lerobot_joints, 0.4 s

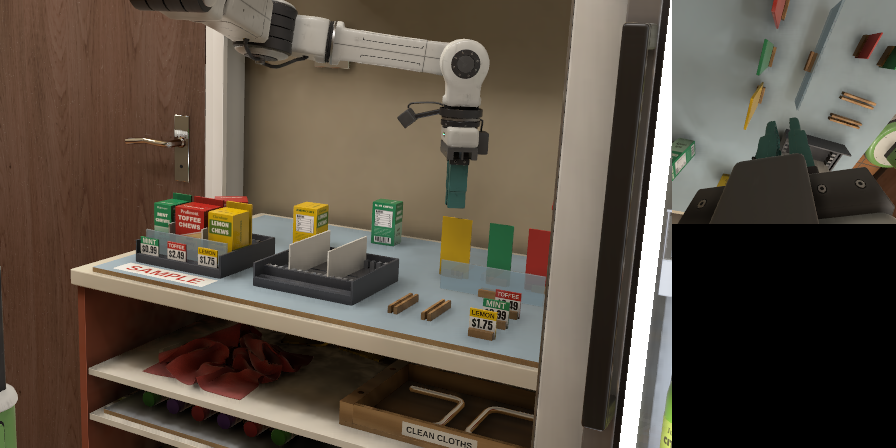R joints -21 78 95 84 -79 -84 -4, 799 -212 156, 0 0 -100, -87 -49 0, 16. Torso joints 559. Base. Camera -579 -747 436, 85 47 -22, 49 -87 4
{"j1.pos": -20.9, "j2.pos": 78.4, "j3.pos": 95.0, "j4.pos": 84.2, "j5.pos": -78.8, "j6.pos": -83.9, "j7.pos": -3.9, "grip.pos": 17, "t1.pos": 559.1, "forward.pos": 0.0, "left.pos": 0.0, "turn_left.pos": 0.0}

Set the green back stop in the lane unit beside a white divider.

{"j1.pos": -13.0, "j2.pos": 79.7, "j3.pos": 94.5, "j4.pos": 73.1, "j5.pos": -81.0, "j6.pos": -82.7, "j7.pos": 16.9, "grip.pos": 17, "t1.pos": 558.3, "forward.pos": 0.1, "left.pos": -0.2, "turn_left.pos": 0.0}
